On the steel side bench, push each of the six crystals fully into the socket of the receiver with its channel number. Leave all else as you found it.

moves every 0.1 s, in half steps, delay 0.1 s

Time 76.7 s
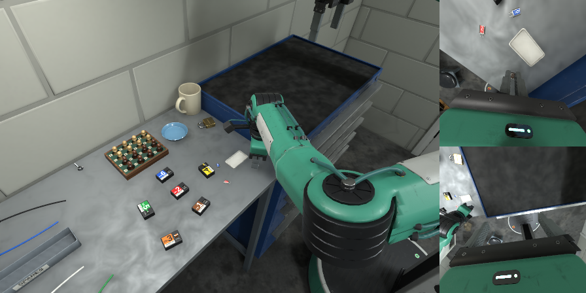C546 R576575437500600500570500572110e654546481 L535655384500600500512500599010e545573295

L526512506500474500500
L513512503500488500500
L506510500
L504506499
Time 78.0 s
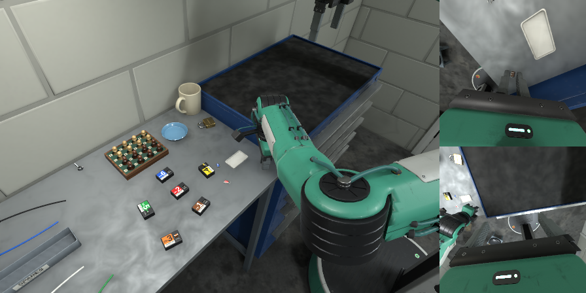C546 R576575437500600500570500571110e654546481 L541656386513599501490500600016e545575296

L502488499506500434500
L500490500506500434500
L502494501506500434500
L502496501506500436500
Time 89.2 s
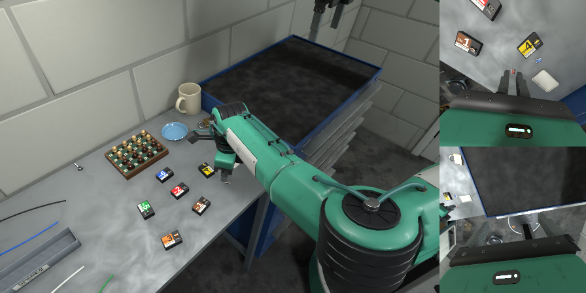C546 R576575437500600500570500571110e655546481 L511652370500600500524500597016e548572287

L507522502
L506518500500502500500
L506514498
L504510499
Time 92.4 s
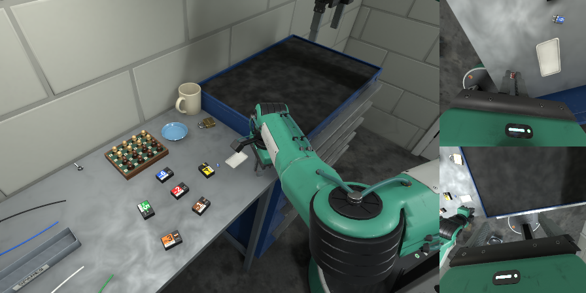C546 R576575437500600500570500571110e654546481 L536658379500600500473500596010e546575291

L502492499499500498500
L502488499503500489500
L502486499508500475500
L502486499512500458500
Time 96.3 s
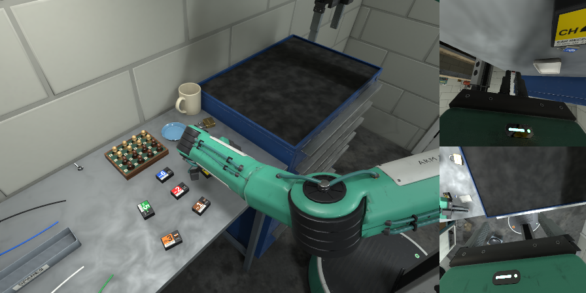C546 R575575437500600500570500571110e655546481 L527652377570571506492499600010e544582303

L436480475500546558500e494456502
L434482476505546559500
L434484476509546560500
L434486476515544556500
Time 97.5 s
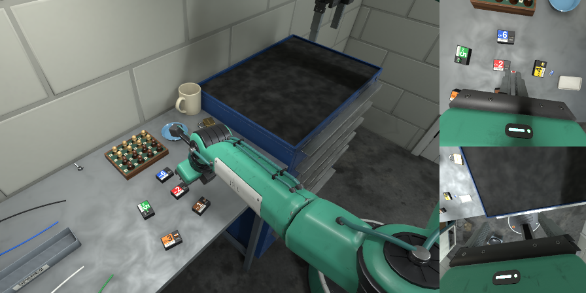C546 R576575437500600500570500571110e655546481 L485646363473591530577501564010e554572275

L484504496511510510500
hold
L502498499
hold
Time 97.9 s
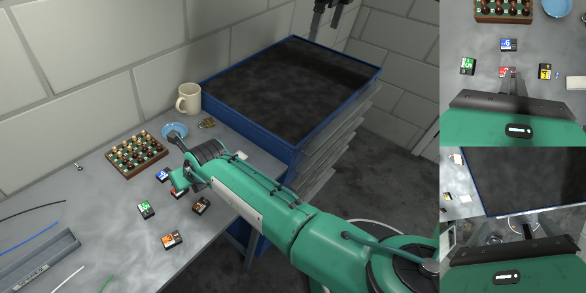C546 R575575437500600500570500571110e655546481 L482647362470587539581502559010e556572272

hold
hold
L502508501501494498500
L504518501501490498500
L504518501501492498500e493502512
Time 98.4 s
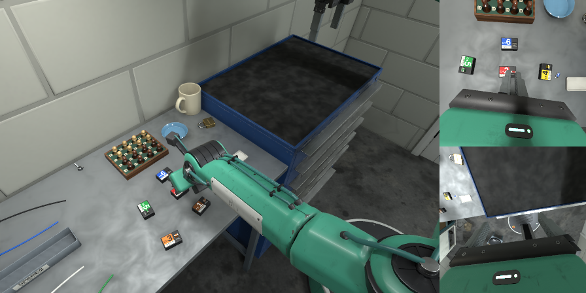C546 R576575437500600500570500571110e655546481 L482650362470587538578500562010e556573272

L502510501e494496510
hold
hold
hold
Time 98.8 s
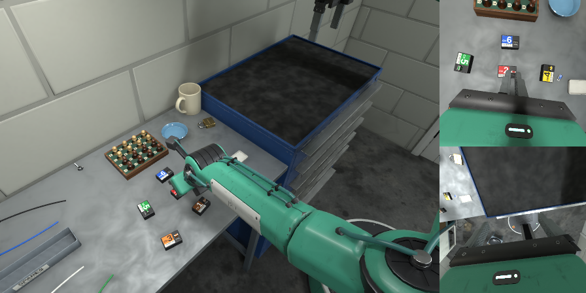C546 R576575437500600500570500571110e655546481 L482651362470587538578499563010e555572273

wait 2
L502500499498508501496
L502502499498516501500
L502504501500512500500
L502504499
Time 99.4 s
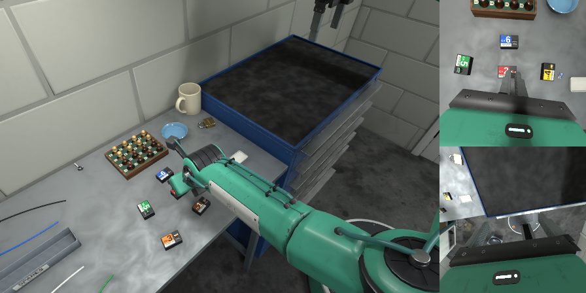C546 R576575437500600500570500571110e655546481 L481652362472588539581500558009e555572273

L504504499501498502500
L504504499501494502500
L504504499498488501500
L504506499498486499500
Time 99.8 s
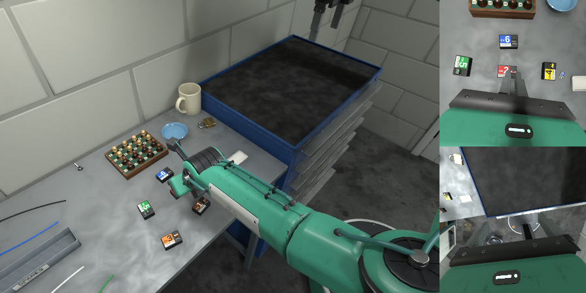C546 R576575437500600500570500571110e655546481 L481653362470587540580500560010e555573273

L504504499499486498500
L504504499500486500500
hold
hold
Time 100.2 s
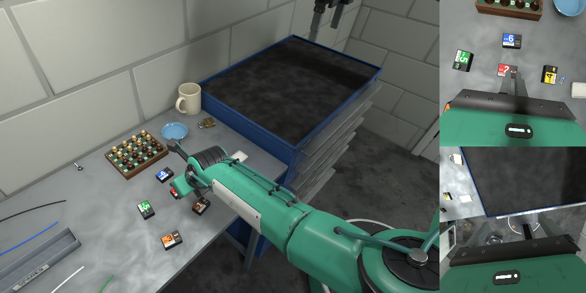C546 R576575437500600500570500571110e654546481 L481653362466587536574501567010e555573273

hold
L504504499498506499500
L504504499498512499500
L504504499495514495500
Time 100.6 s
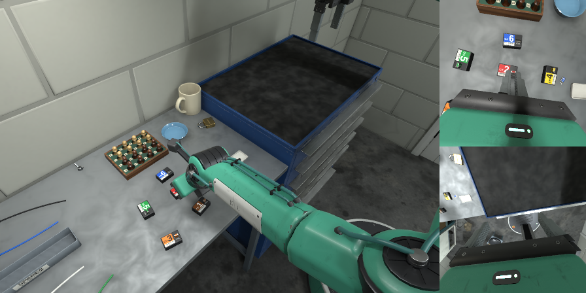C546 R576575437500600500570500571110e654546481 L481653362467587537575501566010e555573273

L506502498490510492500
L506502498484502488500
L504502499479496483500
L504500499474496480500
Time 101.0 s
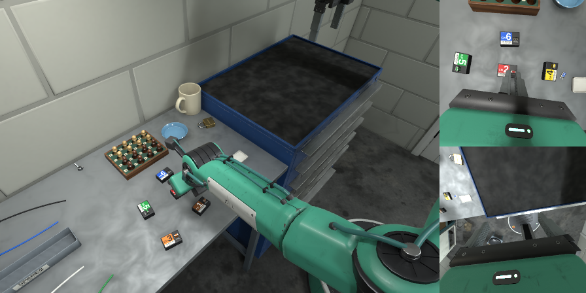C546 R576575437500600500570500571110e655546481 L482654362474591533579500561009e553573276

L505500497472498480500
L505502497472498480500
L505504497472500478500
L506508498472500478500
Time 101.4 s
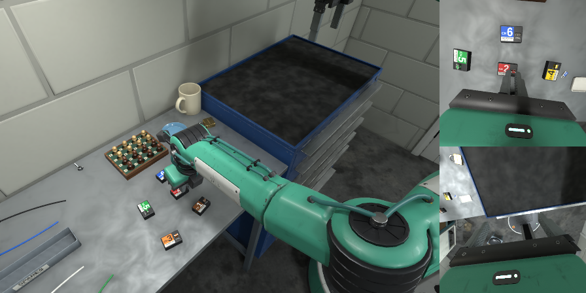C546 R576575437500600500570500571110e654546481 L482654361488598515578500562009e549574285

L506510498477500481500
L504508499485500489500e488500542
hold
hold
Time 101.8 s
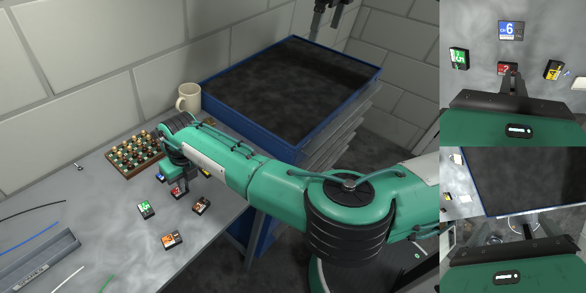C546 R576575437500600500570500571110e654546481 L482654361500600499578501562010e545573296

hold
hold
L504502499499500498510
L504496499499500498506
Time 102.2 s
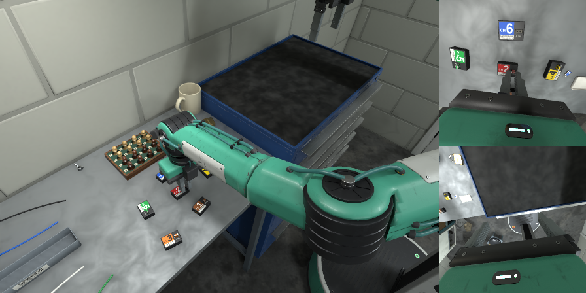C546 R576575437500600500570500571110e654546481 L482654361501600499578500562013e545574296

L504486499
L507472502
L521466517501506502500
L539468538501516502500
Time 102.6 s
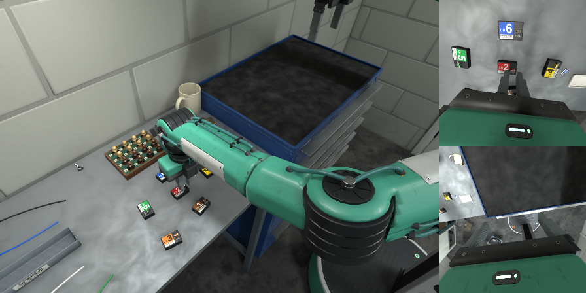C546 R575575437500600500570500571110e655546481 L483651362501600499579500562016e545573296

L566480570500530500500
L587496595500540500500e489498538
L586510593501538502500
L569514575502530501500
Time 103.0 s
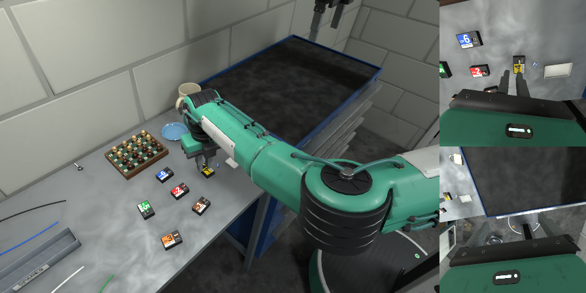C546 R576575438500600500570500571110e655546481 L499649380499600499592501539016e543572300

L542516543502518499500
L521512519502508499500
L510506506500504500500
hold
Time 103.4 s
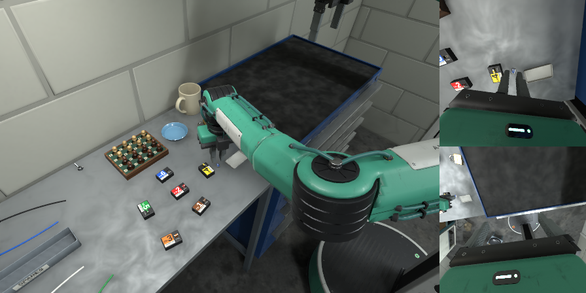C546 R575575437500600500570500571110e654546481 L505652386499600500595501530016e543573303

hold
hold
hold
hold
L504508499501500498500
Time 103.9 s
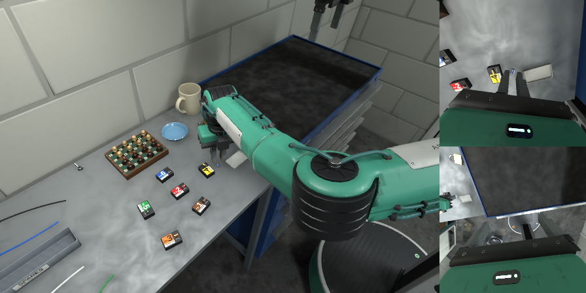C546 R576575437500600500570500571110e655546481 L505652386499600500595501530016e543573304

L506518498
L505522497502502499500
L503518497
L503512497500500500500
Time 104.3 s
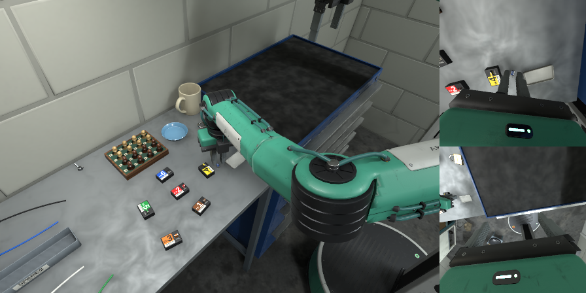C546 R575575437500600500570500571110e655546481 L505656386501600501596499529016e543575303

L504508499
L504506499
L504504499
hold
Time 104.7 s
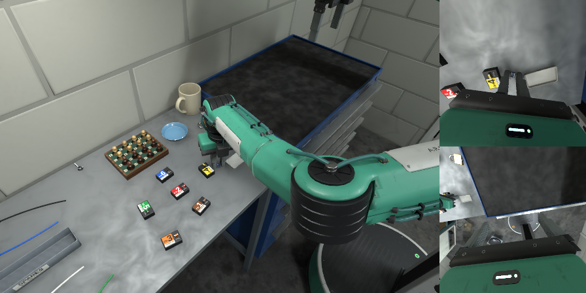C546 R576575437500600500570500571110e655546481 L505658386501600501596499529016e543576304

L502500499
hold
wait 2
L502498499500500500497
hold
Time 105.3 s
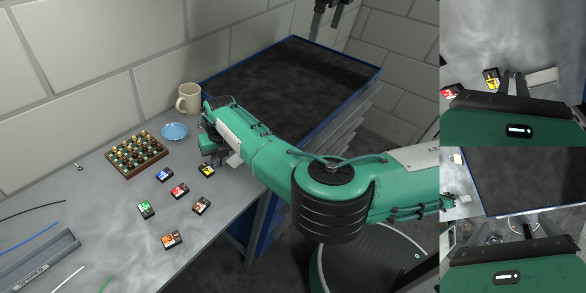C546 R576575437500600500570500571110e654546481 L505659386501600501596499529015e543576304

L504498501500500500497
hold
hold
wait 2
L502498499
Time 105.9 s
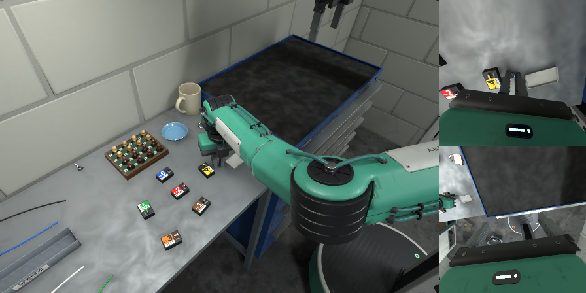C546 R576575437500600500570500571110e654546481 L505659386501600501596499529011e543576304

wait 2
L498476499500504500497
L488454495500510500500e498480501
L462440487501528502508
L435442480499548502500
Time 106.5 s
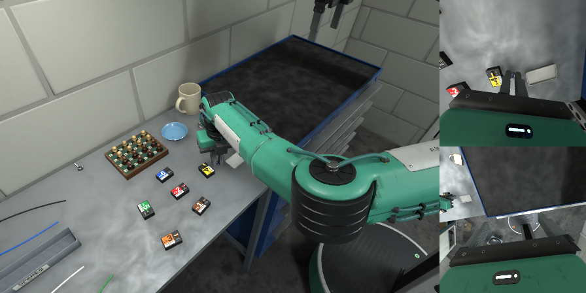C546 R575575437500600500570500571110e654546481 L503653385501600501597499523010e543573303

L417470476498558501500
L415504476499558502500
L433534482499546502500
L456548489499532502500
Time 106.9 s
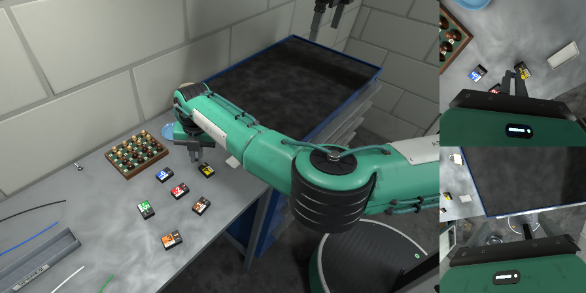C546 R576575437500600500570500571110e655546481 L487648380501600500599499487010e542573307

L480540493499516504500
L497522497501506502500
L504510499
L504506501
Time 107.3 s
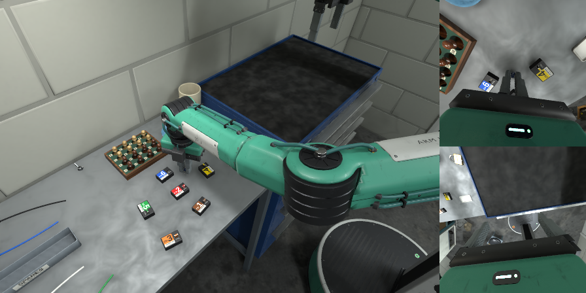C546 R575575437500600500570500571110e655546481 L481657379500600500596500472010e542577311

hold
L502500499
hold
hold
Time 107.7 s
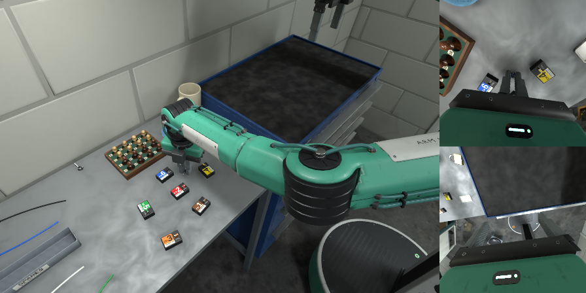C546 R575575437500600500570500571110e655546481 L481658379500600500596500472010e542577311

L504494499501500502510
L504492499499500502506
L504488501486500504500e497488528
L504484501475500507500
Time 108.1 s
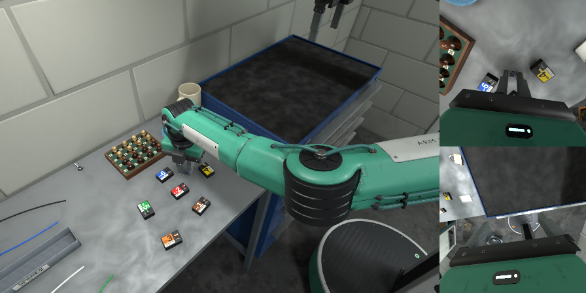C546 R576575437500600500570500571110e655546481 L481658378499600499596501472016e541576313

L503482503458500513500
L505486503444498516500
L503486505437498520500
L503488503435500521500
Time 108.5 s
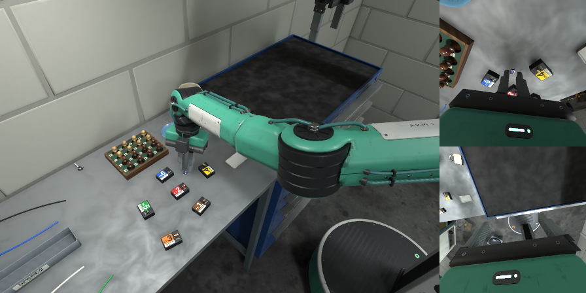C546 R576575437500600500570500571110e655546481 L481655379490593466596500472016e540574329

L503490503435500521500
L504492501437498520500e527530629
L506494500444498516500
L505494503456500513500
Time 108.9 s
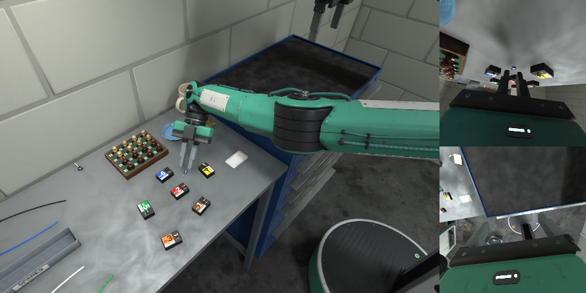C546 R575575437500600500570500571110e654546481 L481654379479566428596500472016e545579353

L504498501471500509500
L504498499485500506500
hold
hold
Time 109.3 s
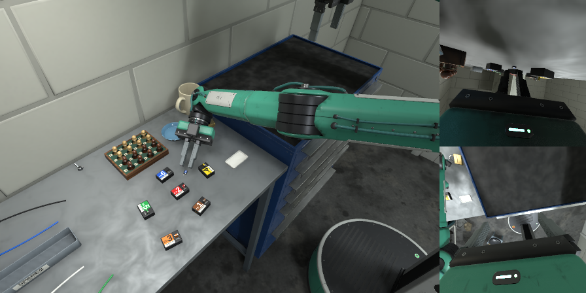C546 R576575437500600500570500571110e654546481 L481655380476550417596500472016e548584361

hold
hold
hold
L504506493499498498500
L503514489499496498500
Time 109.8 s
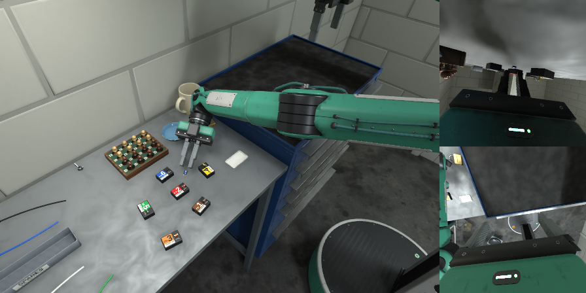C546 R576575437500600500570500571110e654546481 L481655379476550417596500473016e548584361

L504514491
L503506495
L503500497
hold
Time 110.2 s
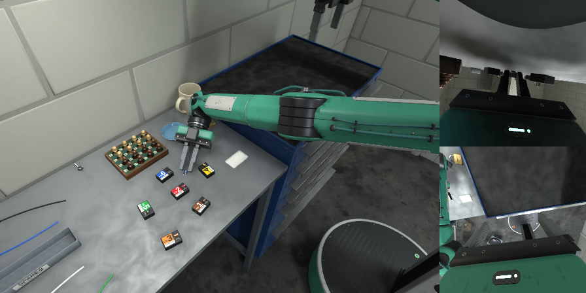C546 R576575437500600500570500571110e654546481 L481657378478550416597499474016e549586362

hold
L503498497
L503496497502500499500
hold
hold
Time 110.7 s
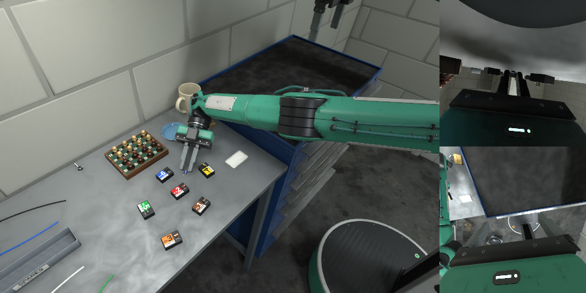C546 R576575437500600500570500571110e654546481 L481657378478550417597499474016e549586361

hold
hold
L504498499500500500497
hold
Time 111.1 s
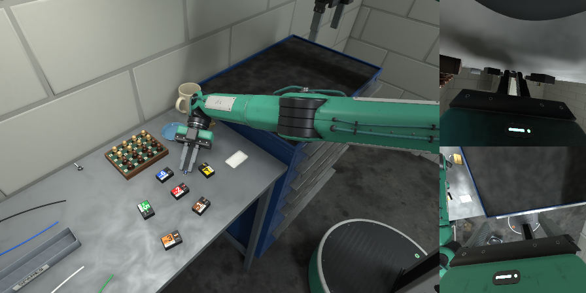C546 R576575437500600500570500571110e654546481 L481657378478551417597499474014e549586361

L504498499500500500497
hold
L506498498500500500497
hold
hold
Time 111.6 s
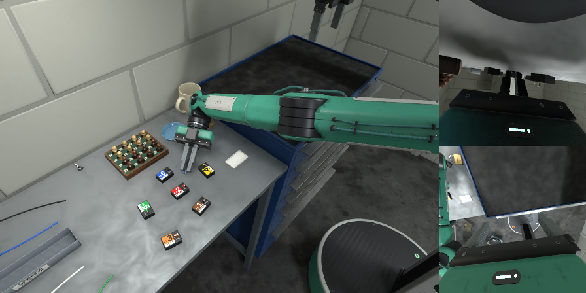C546 R576575437500600500570500571110e654546481 L481657378478551417597499474010e549586361

hold
L503480497506496498500
L501462496516490498500
L494452493534480495500
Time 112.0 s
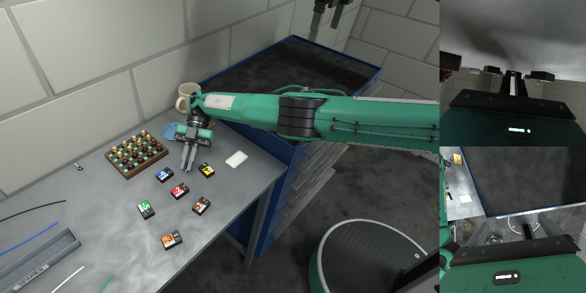C546 R575575438500600500570500571110e654546481 L480654378481555419597500477010e547583358

L491456490547470492500
L489464490556464494500
L490474492559462497500
L490482492560462501500e483476426
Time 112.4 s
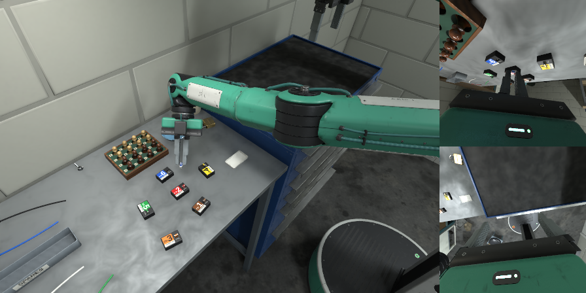C546 R576575437500600500570500571110e654546481 L477647377501583444600500502010e542575344

L490486494560462507500
L491488496559462512500
L491492496559462514500
L489496497558462518500
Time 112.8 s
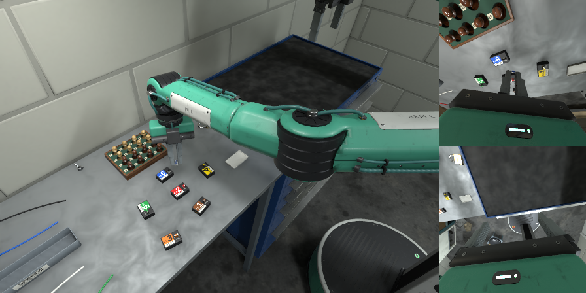C546 R576575437500600500570500571110e655546481 L474644376504599486595500531010e540572320

L489500499555462523500
L488502501553462528500
L488504501551462530500
L490508501545466530500
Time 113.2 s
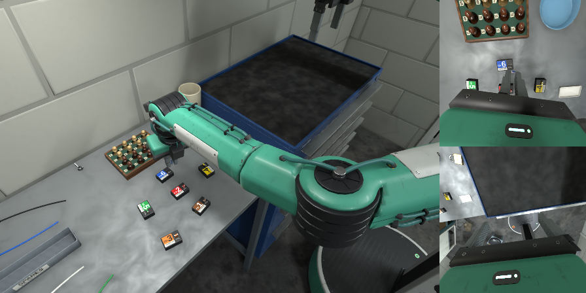C546 R576575437500600500570500571110e655546481 L471645376483596524582501557010e545575296

L494512500534474526500e520504443
L499512502521484517500
L501510502510494508500
L502506501505498503500
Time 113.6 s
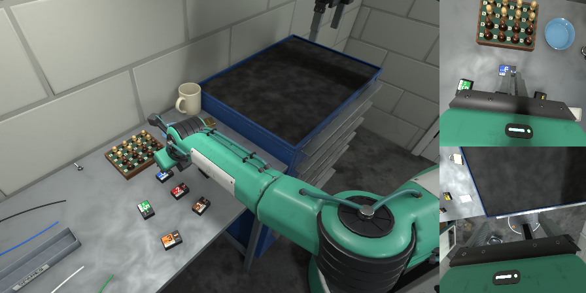C546 R576575437500600500570500571110e655546481 L469647376466587536573500568010e548575288

hold
hold
hold
hold
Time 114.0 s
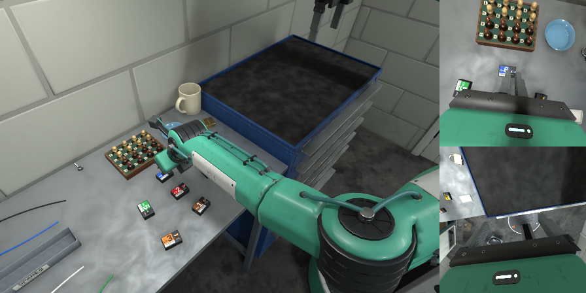C546 R576575437500600500570500572110e655546481 L469648376466587537573500569010e548576287

hold
L502510501498498499500
L503520503498494499500
L503518503
L502510501
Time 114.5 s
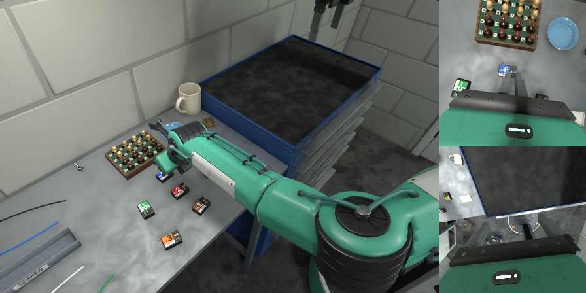C546 R576575437500600500570500571110e655546481 L469650376466587535571500570010e548576289

hold
L504498499
hold
hold
hold
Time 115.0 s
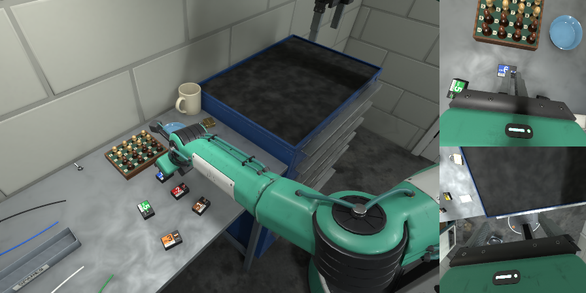C546 R576575437500600500570500571110e655546481 L469652376466587535571500570010e547577289

L502500499502508499496
L502502499502516499500
L502502499502512499500
L504502499
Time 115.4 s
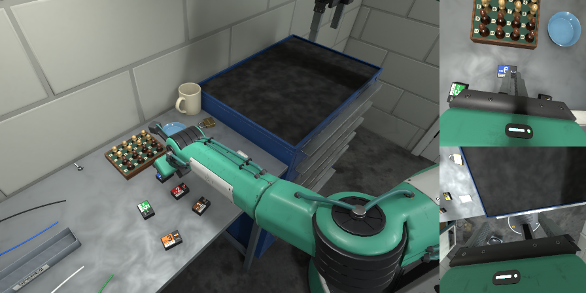C546 R575575437500600500570500571110e655546481 L469653376469587538576499565009e548578289

L504502499500498500500
L504502499498494501500
L504504499498488501500
L504504499500484500500
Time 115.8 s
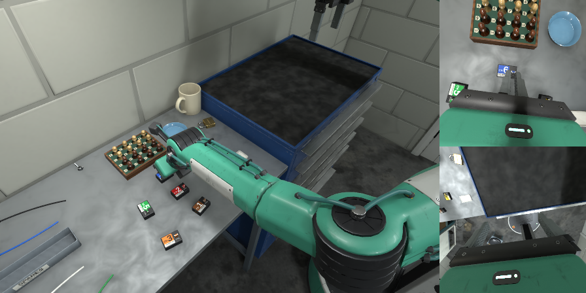C546 R576575437500600500570500571110e655546481 L469653376467587537573499568009e548578289

L504502499500486500500
L504502499500488500500
L504502499499492498500
hold
